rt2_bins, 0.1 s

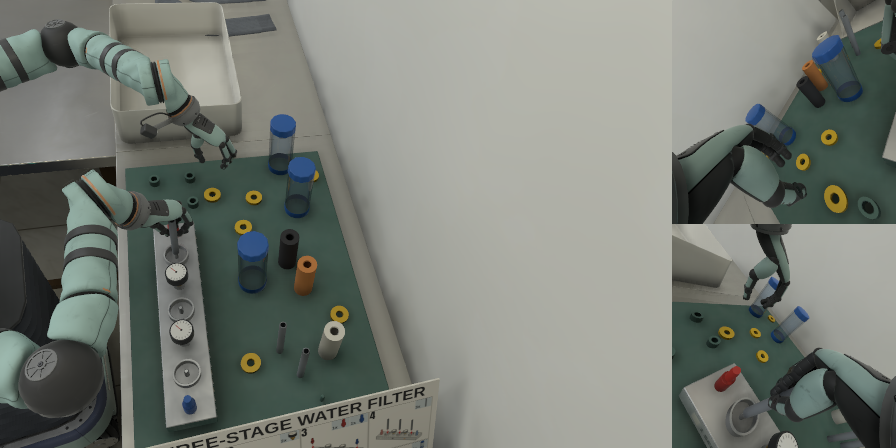R 506 -103 137, 5 3 -100, 99 9 6, 1, tips 13 31 104, 17 40 104, 4 50 105. L 621 45 143, 0 0 -100, -88 48 0, 33, tips 12 -17 105, 18 -62 106, 4 -62 105. Base. Camera 489 -687 985, 31 49 -81, 92 -36 14

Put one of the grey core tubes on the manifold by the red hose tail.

0 128 128 128 128 128 128 255 128 128 128 128 128 128 128 128 128 128 128 128 128 128 128 152 128 128 128 128 128 128 128 128 128 128 128 128
